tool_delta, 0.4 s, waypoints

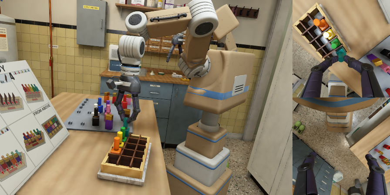R 190 83 1222, 0 100 0, -68 0 -73, 126, tips 0 -74 146, 0 74 147. L -43 251 602, 0 100 -2, -78 1 62, 10, tips 0 13 145, 0 -13 146. Base. Camera 1223, 3 27 96, 99 -10 0

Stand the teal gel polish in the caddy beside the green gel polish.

R500500500500500500500 L499501510500500500490t500485493i500521489 B500500500
